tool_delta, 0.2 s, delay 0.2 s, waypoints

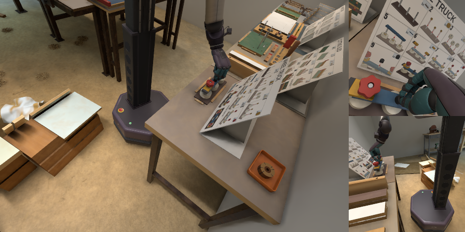R 302 499 669, 0 100 0, 62 0 -78, 0, tips 15 40 125, 24 53 125, 6 53 125, -10 40 66, -21 39 60. Base. Camera 1412, 13 78 61, 99 -17 0

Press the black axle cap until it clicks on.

R501499507500500500500t501513495i499495498m500495497r500500498l500501498 B500500500
